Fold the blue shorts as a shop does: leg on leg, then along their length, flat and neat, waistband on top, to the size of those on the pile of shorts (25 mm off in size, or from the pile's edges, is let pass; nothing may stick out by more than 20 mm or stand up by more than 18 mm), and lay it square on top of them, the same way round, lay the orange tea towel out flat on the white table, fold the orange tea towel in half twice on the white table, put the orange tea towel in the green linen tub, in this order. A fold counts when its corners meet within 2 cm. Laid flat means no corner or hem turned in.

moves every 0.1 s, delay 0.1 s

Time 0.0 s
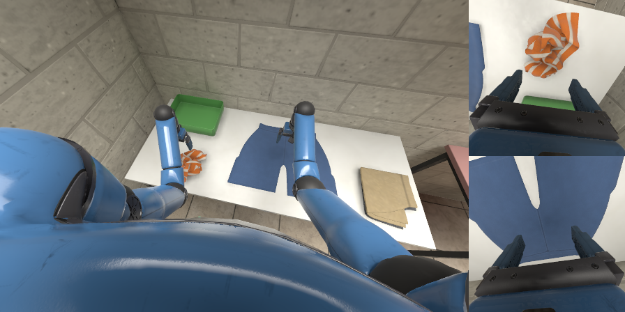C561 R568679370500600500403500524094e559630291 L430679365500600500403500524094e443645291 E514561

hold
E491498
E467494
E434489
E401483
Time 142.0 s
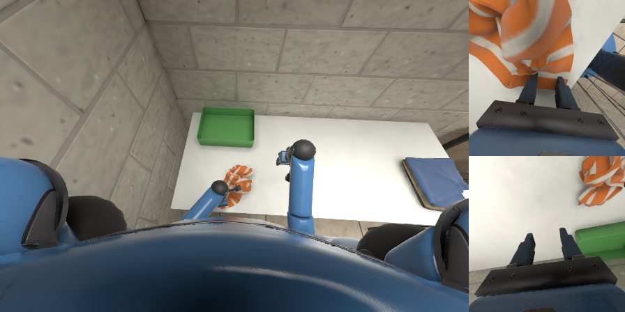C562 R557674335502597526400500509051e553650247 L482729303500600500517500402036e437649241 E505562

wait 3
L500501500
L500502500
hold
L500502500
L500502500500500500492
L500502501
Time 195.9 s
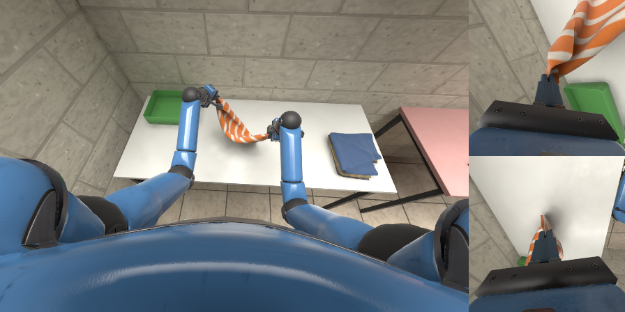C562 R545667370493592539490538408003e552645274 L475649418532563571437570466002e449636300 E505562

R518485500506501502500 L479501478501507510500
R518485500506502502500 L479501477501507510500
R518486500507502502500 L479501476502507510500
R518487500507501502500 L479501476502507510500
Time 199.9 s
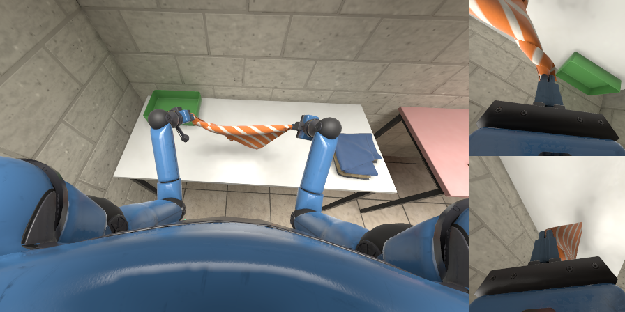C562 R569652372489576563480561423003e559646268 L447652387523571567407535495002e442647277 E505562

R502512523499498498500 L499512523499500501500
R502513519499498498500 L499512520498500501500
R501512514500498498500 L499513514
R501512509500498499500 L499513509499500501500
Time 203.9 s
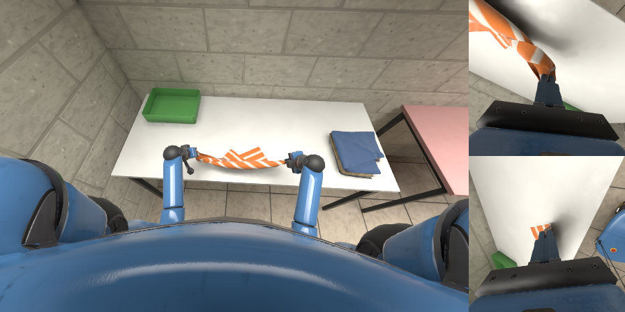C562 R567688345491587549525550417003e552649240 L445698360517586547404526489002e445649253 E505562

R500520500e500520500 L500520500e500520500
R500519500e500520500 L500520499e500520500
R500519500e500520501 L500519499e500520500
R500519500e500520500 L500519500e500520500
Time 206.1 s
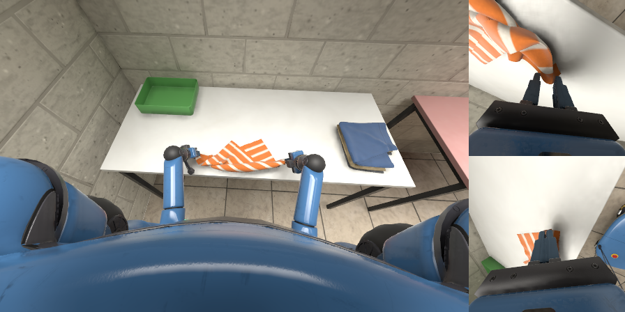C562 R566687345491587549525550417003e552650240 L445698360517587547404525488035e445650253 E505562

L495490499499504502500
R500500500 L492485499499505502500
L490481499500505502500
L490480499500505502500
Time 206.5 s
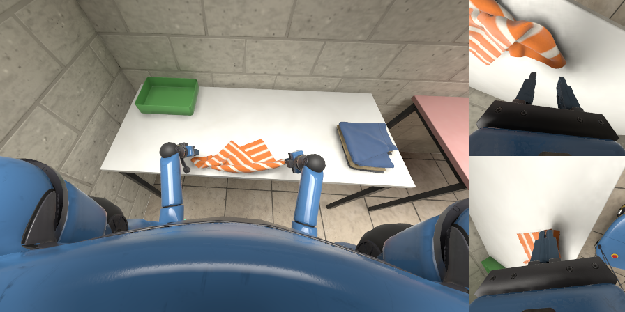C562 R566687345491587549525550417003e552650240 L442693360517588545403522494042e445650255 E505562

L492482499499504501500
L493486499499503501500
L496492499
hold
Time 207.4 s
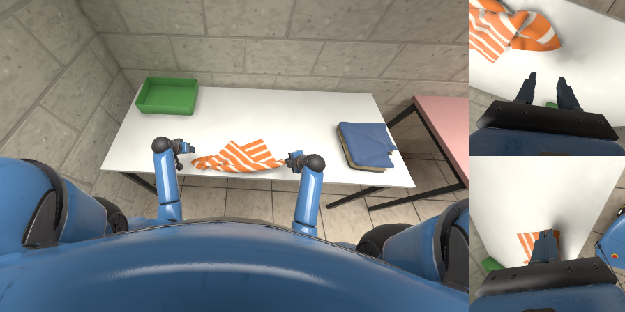C562 R567687345491587549525550417003e552650240 L440685360518588543402519502042e444650259 E505562

L533488517501513503500
L535489518501514503500
L535490517500514503495
L535491516500515503500
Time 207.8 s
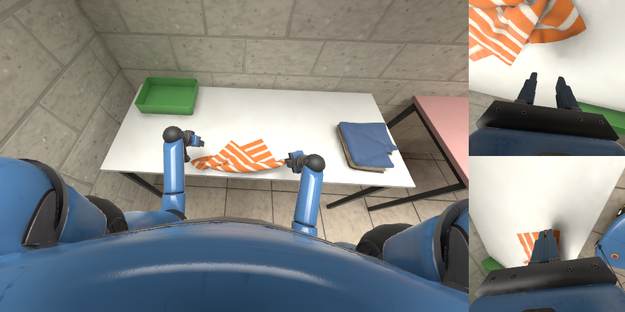C562 R566687345491587549525550417003e552650240 L454680367521589540403514521039e445649267 E505562

L536493514500515503500
L536495512501514503500
L536497510501514502500
L536499508500514502500
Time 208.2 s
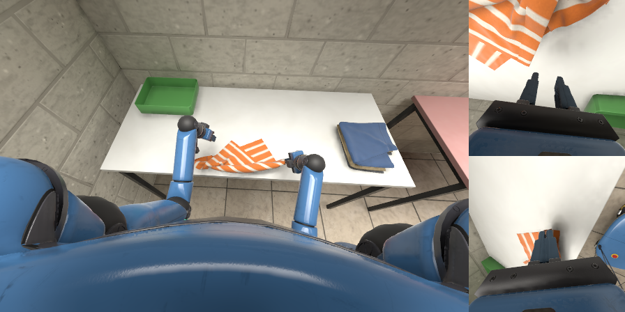C562 R567687345491587549525550417003e552650240 L470677374525590535409509542034e448647277 E505562

L536500507500512502500
L536502507501511502500
L536503507501512501500
L537505506500511501500
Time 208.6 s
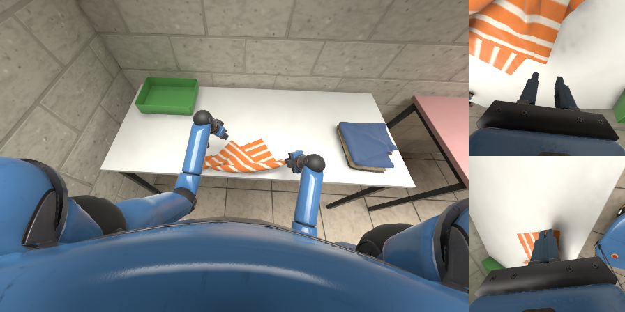C562 R566687345491587549525550417003e552650240 L486678377528591530419505558034e452644284 E505562

L537506505500511501500
L537507505501511501500
L537509505501511501500
L537511504501511501500
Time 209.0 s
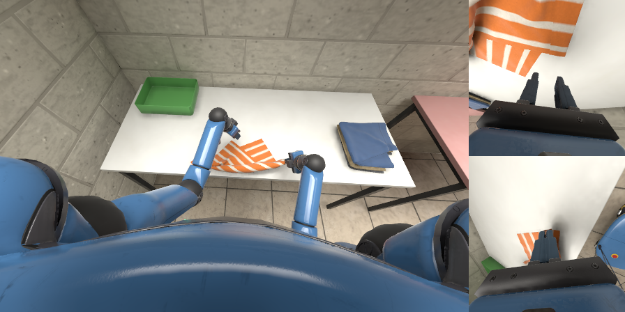C562 R566687345491587549525550417003e552650240 L502681380531592525430504572034e458641291 E505562

L537512503501511501500
L538514502501511502500
L538515501500511502500
L535515499500511501500
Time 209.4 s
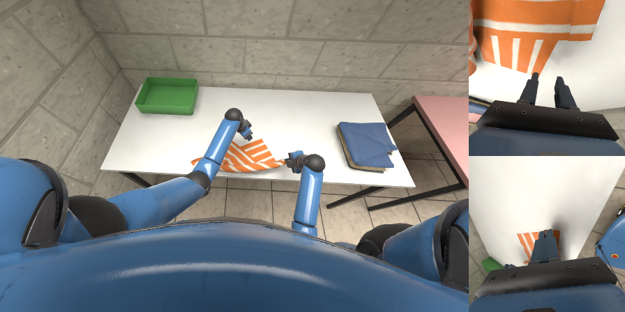C562 R567687345491587549525550417003e552650240 L519686381533592521444501583034e466636297 E505562

L531515499501509501500
L524513499501507501500
L518509498500505500500
L510504499500503500500
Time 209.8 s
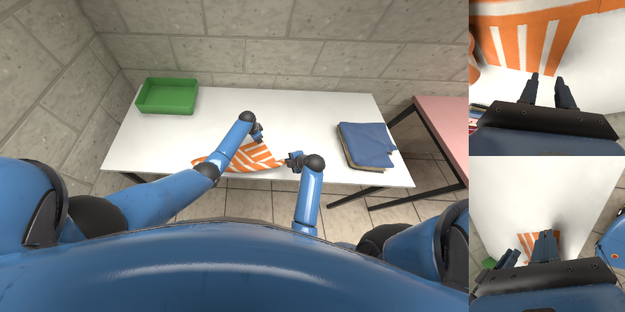C562 R566687345491587549525550417003e552650240 L533693381533593517456500590034e474629302 E505562

hold
hold
L499500500
hold
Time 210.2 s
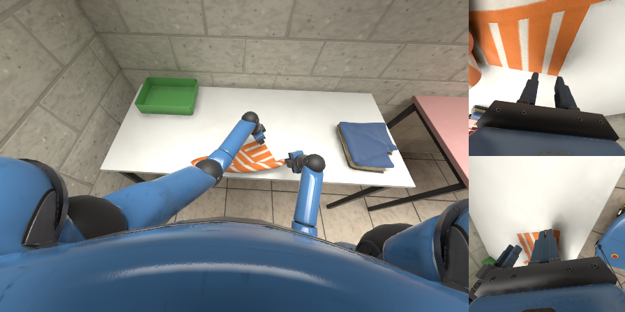C562 R566687345491587549525550417003e552650240 L536694381534593516458500591034e475628304 E505562

L501501500
L503502501
L504503502
L504504502
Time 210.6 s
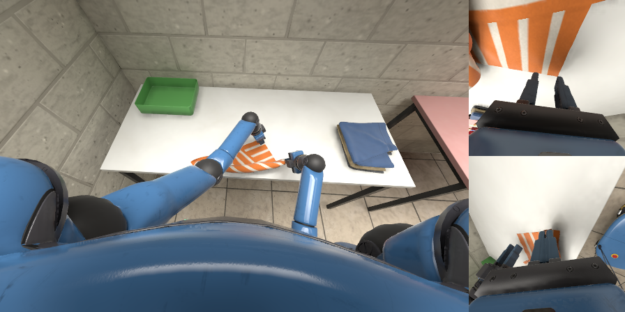C562 R567687345491587549525550417003e552650240 L536695381534593516458500591034e476627304 E505562

L504504502
L504503502
L503503502
L503504501
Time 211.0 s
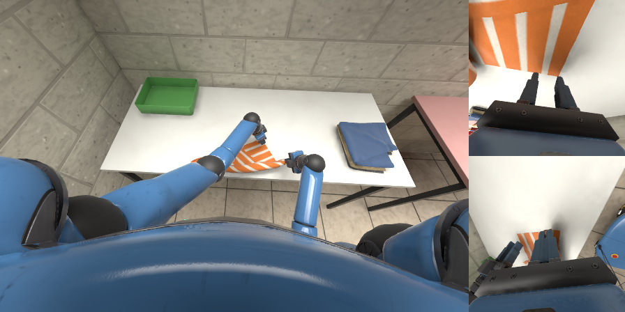C562 R566687345491587549525550417003e552650240 L538697382534593516458500591034e478625306 E505562

L503504501
L503504501500500499500
L502505501
L501505501
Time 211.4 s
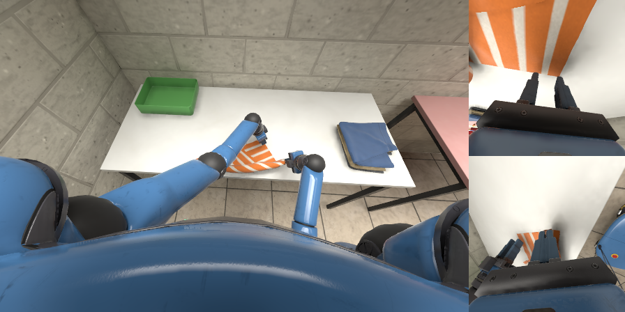C562 R566687345491587549525550417003e552650240 L539699383534593515458500591034e479623308 E505562

L501504500
L501505500
L501505500
L500505500
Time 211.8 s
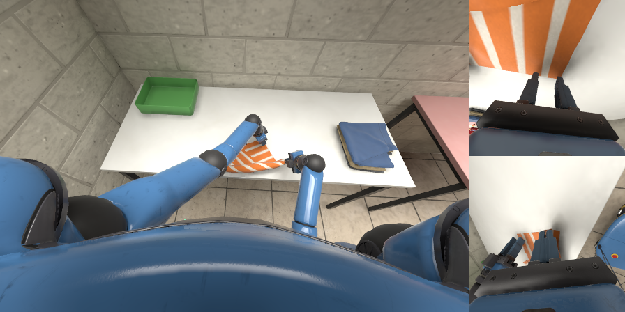C562 R566687345491587549525550417003e552650240 L540701383535593515458500591034e480621309 E505562

L500505500
L500505500
L500505500
L500505500
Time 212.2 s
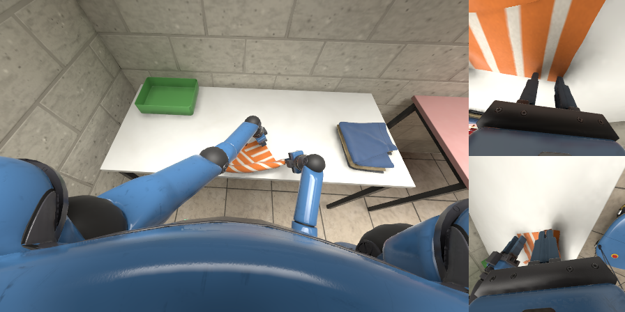C562 R566687345491587549525550417003e552650240 L540704383535593516458500591034e481619311 E505562

L500505500
L500500500500500500497
hold
L500500500
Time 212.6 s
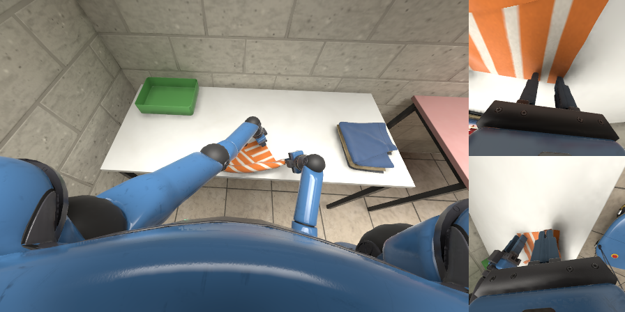C562 R567687345491587549525550417003e552650240 L540705383535593516458500591034e482617313 E505562

L500500500500500500508
hold
hold
hold
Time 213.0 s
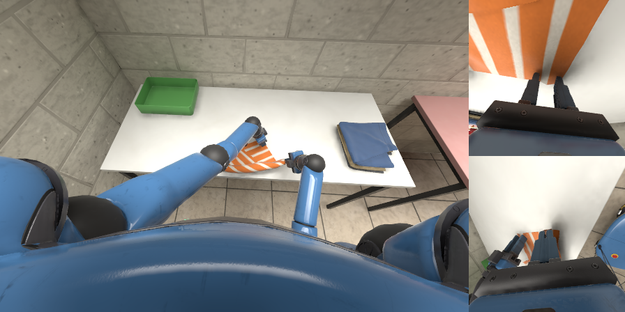C562 R566687345491587549525550417003e552650240 L540705383535593516458500591031e482617312 E505562

L500501499
L500502499
L499503499
L499504499
hold
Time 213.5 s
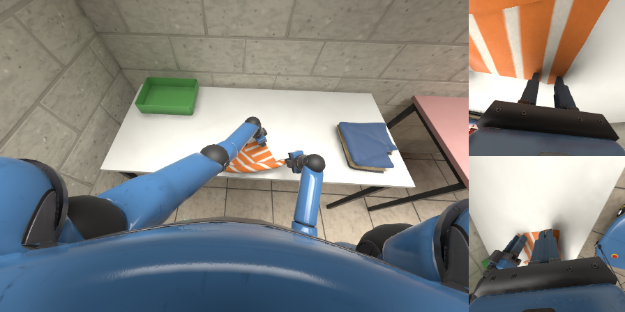C562 R567687345491587549525550417003e552650240 L540705384535592516458500591032e482618312 E505562

L500504499500500501492
hold
hold
L499503499
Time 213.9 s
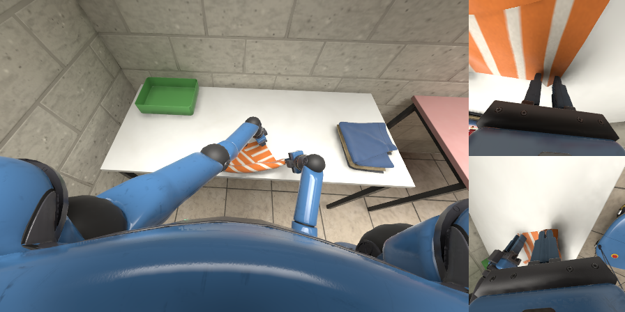C562 R567687345491587549525550417003e552650240 L540705384534593516458499591024e482617313 E505562

L499503499499500500491
hold
L499504499500500500494
hold
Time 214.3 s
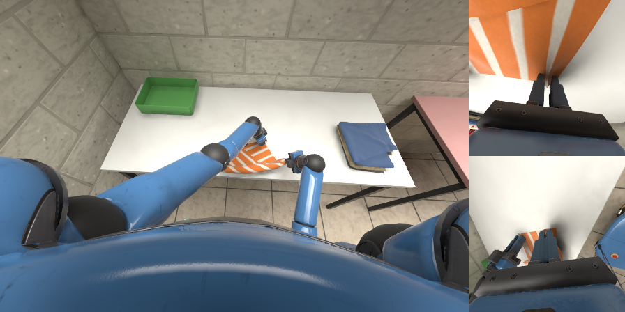C562 R567687345491587549525550417003e552650240 L540705384534593516458500591010e482617313 E505562

L500504498500500500497
hold
L499504498499500500506
hold
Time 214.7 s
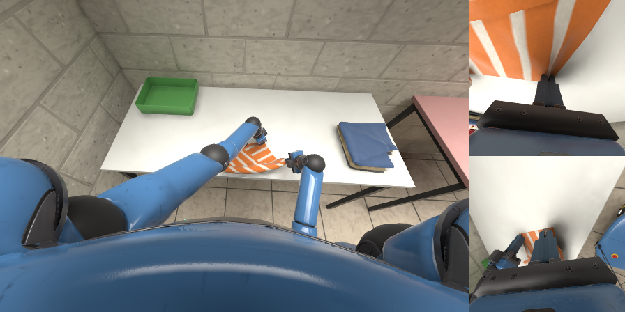C562 R567687345491587549525550417003e552650240 L540705384534592516458499591003e482617312 E505562

hold
hold
L499504499500500500492
hold
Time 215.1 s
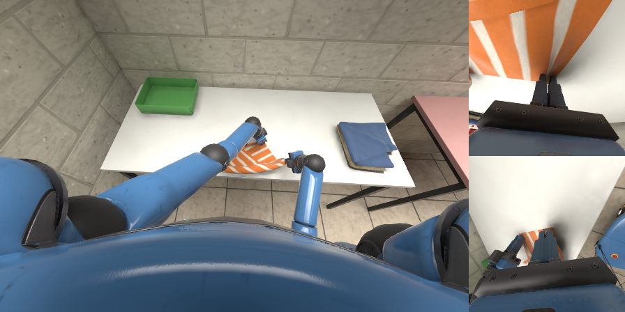C562 R567687345491587549525550417003e552650240 L540705384535592516458500591008e482617313 E505562

hold
hold
hold
hold
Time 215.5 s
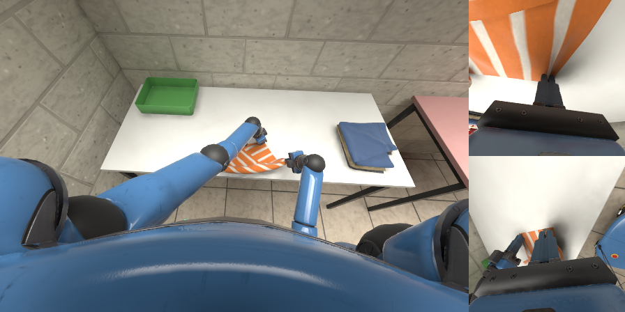C562 R567687345491587549525550417003e552650240 L540705384535592516458500591002e482617312 E505562

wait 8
L500503498
R500496501e500495500 L500499498e501493502
R500488500e500488500 L499492499e502484503
R500481500e500482500 L500482500e501479502
R500476499e500479501 L500475499e499482498
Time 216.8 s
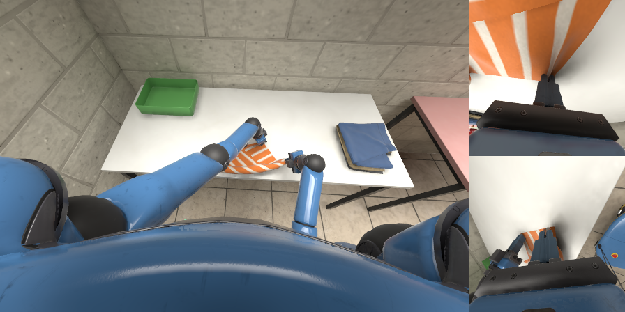C562 R566687345491587549525550417003e552650240 L540706383535592516458500591002e482617312 E505562

R500471499e500478501 L500471498e497486495
R500475499e500479501 L500475499e498482498
R500479500e500479500 L499479500e500479501
R500480501e500480500 L500479501e500479501
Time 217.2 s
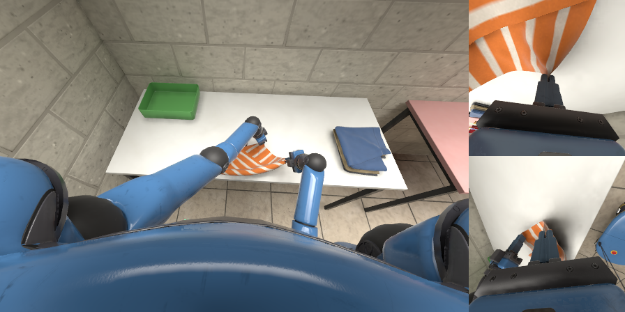C562 R567685345491587549525550417003e552650240 L540704383534593516458500591002e481619311 E505562

R500480501e500480500 L500480500e500479500
R500479500e500479500 L500479499e500479500
R500480499e500479499 L500480499e501477501
R500484499500500500490e500479499 L500484499e503472505
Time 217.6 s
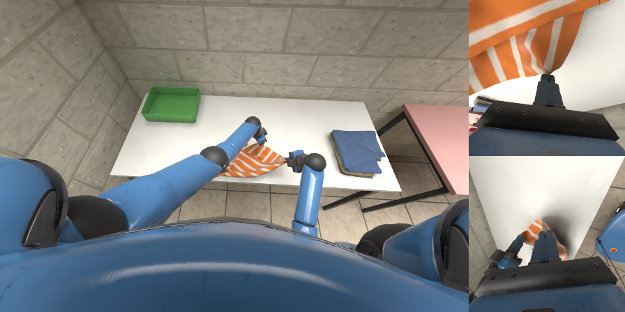C562 R566685345491587549525550417003e552650240 L540704383535593516458500591002e481619311 E505562

R500491499e500486499 L500490500e503478506
hold
hold
L500500500
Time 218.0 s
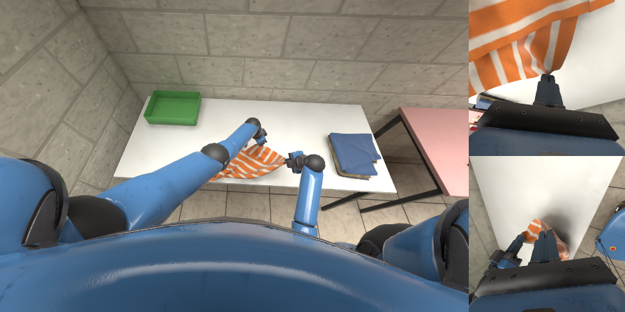C562 R567687345491587549524550417003e552650240 L540706383535592516458500591002e482616313 E505562

hold
hold
hold
hold
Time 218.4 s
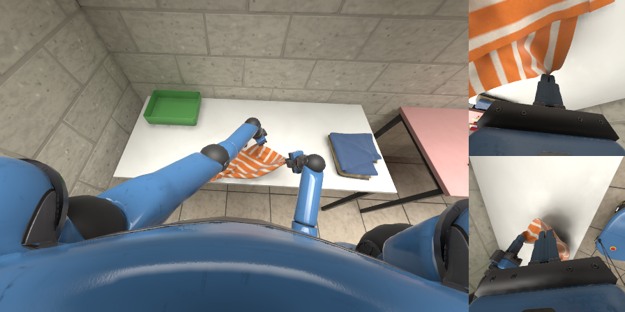C562 R567687345491587549524550417002e552650240 L540706383535592516458500591002e482617312 E505562

hold
R499496500500498499500 L495492501500498500500
R499492500500496498500 L490483501501495499500
R498489500501495497500 L485477499501493498500
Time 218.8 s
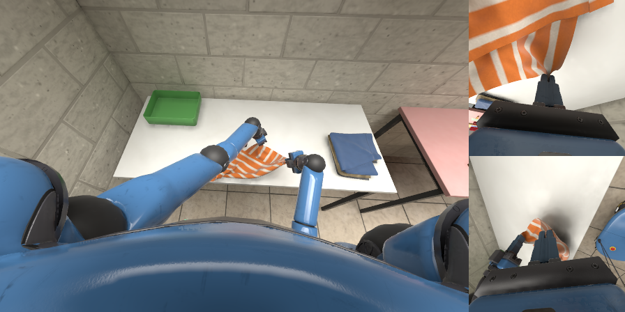C562 R566686345491587549526550417002e552650240 L539705383534593516457500590002e480620310 E505562

R497487499501494497500 L481473498502491498500
R496486499501494496500 L479471497502490498500
R495486500501494496500 L480472497501490497500
R495487501500493496500 L480473497501491497500
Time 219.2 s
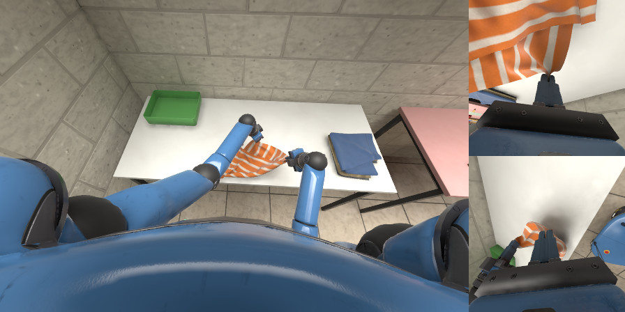C562 R566681345491586549535549420002e552650241 L532693383534591523446499584002e472632300 E505562

R495487501500493497500 L479475496502491498500
R493487501501494497500 L479476495502490498500
R492487501501494496500 L478477495501490498500
R492487500501493496500 L477478494501490498500
